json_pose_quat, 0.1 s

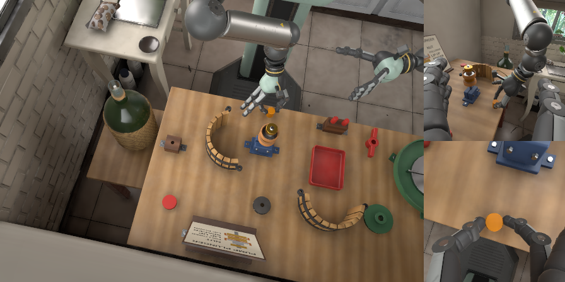R 403 13 39, 46 17 -87, 34 -94 0, 24, tips 0 -22 146, 23 102 129, 0 20 148, -23 100 131. L 364 186 281, 33 -94 -7, -94 -33 -3, 126, tips 0 76 145, 23 -74 147, 0 -74 147, -23 -74 147. Camera 950 -135 1089, -34 -3 -94, -19 98 3
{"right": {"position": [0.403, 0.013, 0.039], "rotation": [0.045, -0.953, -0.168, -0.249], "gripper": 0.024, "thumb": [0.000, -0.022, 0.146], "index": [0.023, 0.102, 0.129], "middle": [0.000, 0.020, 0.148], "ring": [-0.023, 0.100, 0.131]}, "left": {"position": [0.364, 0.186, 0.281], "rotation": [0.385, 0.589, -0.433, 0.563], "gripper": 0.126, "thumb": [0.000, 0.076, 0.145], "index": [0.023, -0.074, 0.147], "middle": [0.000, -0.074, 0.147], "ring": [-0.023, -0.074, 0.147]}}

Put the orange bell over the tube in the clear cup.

{"right": {"position": [0.404, 0.013, 0.057], "gripper": 0.007, "thumb": [0.000, -0.014, 0.142], "index": [0.023, 0.097, 0.133], "middle": [0.000, 0.006, 0.142], "ring": [-0.023, 0.098, 0.132]}, "left": {"rotation": [0.385, 0.589, -0.434, 0.563]}}
